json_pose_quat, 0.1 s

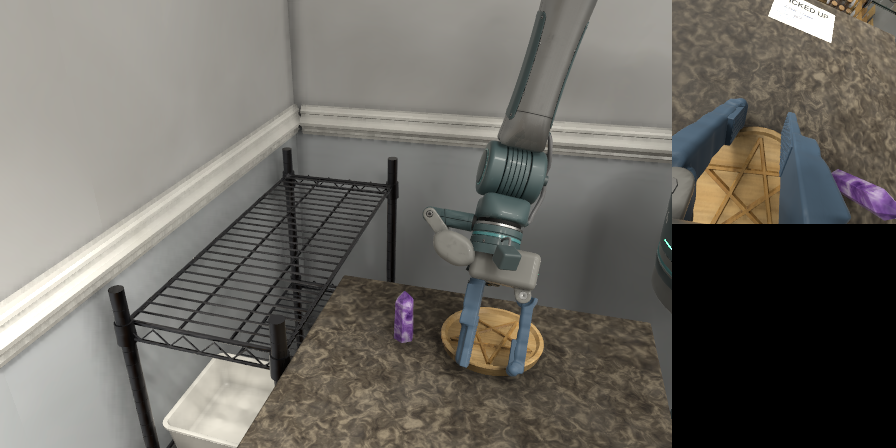R 446 404 29, 8 57 -82, 100 -5 6, 46. Camera 401 1020 526, 30 -84 -45, -95 -33 -3
{"arm": {"position": [0.446, 0.404, 0.029], "rotation": [0.187, -0.683, -0.665, -0.238], "gripper": 0.046}}

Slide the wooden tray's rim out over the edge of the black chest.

{"arm": {"position": [0.446, 0.366, 0.028], "rotation": [0.186, -0.683, -0.665, -0.237], "gripper": 0.045}}
